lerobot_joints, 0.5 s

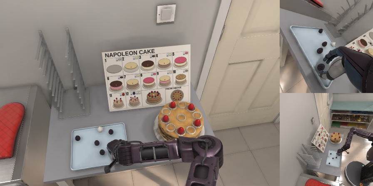R joints 80 28 -105 116 37 -60 71, 445 36 838, 0 0 -100, 83 56 0, 31, tips 13 17 105, 20 61 106, 5 61 106, -8 34 56, -17 33 50. Torso joints 630. Base. Camera 43 -89 1721, 65 3 -76, 3 -100 -1
{"j1.pos": 79.9, "j2.pos": 27.6, "j3.pos": -104.6, "j4.pos": 116.0, "j5.pos": 37.3, "j6.pos": -60.2, "j7.pos": 71.2, "grip.pos": 39, "thumb_x.pos": 13.0, "thumb_y.pos": 17.4, "thumb_z.pos": 104.5, "index_x.pos": 20.0, "index_y.pos": 60.9, "index_z.pos": 105.5, "middle_x.pos": 5.3, "middle_y.pos": 61.4, "middle_z.pos": 105.5, "ring_x.pos": -8.1, "ring_y.pos": 34.0, "ring_z.pos": 55.7, "little_x.pos": -17.5, "little_y.pos": 32.6, "little_z.pos": 49.9, "t1.pos": 629.6, "forward.pos": 0.0, "left.pos": 0.0, "turn_left.pos": 0.0}

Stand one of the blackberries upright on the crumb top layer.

{"j1.pos": 78.0, "j2.pos": 27.4, "j3.pos": -105.1, "j4.pos": 114.7, "j5.pos": 35.2, "j6.pos": -59.4, "j7.pos": 71.3, "grip.pos": 29, "thumb_x.pos": 13.0, "thumb_y.pos": 22.4, "thumb_z.pos": 104.5, "index_x.pos": 20.0, "index_y.pos": 54.9, "index_z.pos": 105.5, "middle_x.pos": 5.3, "middle_y.pos": 55.4, "middle_z.pos": 105.5, "ring_x.pos": -8.2, "ring_y.pos": 33.8, "ring_z.pos": 54.9, "little_x.pos": -18.0, "little_y.pos": 32.5, "little_z.pos": 49.4, "t1.pos": 629.6, "forward.pos": -0.1, "left.pos": 0.1, "turn_left.pos": 0.0}
